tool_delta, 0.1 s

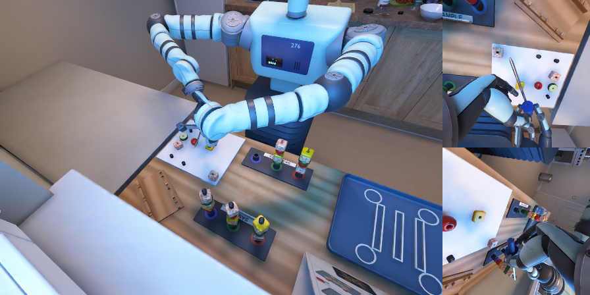R -106 491 509, -26 54 -80, 95 26 -14, 11, tips 13 23 105, 12 57 105, 6 37 53. L -96 483 478, -36 34 87, -22 -94 27, 28, tips 13 -11 105, 12 -67 105, 5 -36 62. Base. Camera 634, -6 77 64, 100 8 0

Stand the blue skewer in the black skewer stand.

R500502499498500500489t501510497i502491498m500500500 L500499501499499500499t500499500i500500500m500500500 B500500500
